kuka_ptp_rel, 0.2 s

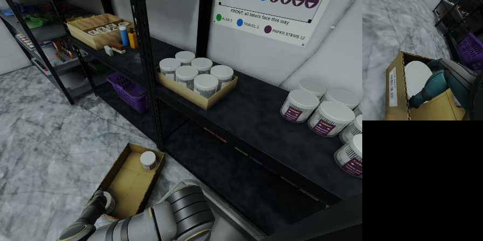R joints -64 89 -37 88 -25 0 111, 483 157 76, 0 0 -100, 93 -38 0, 81, tips 13 -10 103, 18 93 101, 3 88 105. Torso joints 15. Base. Head -48 47. Camera -6 100 987, 46 -51 -73, -74 -67 0

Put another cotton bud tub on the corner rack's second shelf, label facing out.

PTP_REL {A1 -0.28, A2 -2.20, A3 -0.04, A4 2.03, A5 -0.47, A6 -0.12, A7 -0.62}
GRIP(72.9)
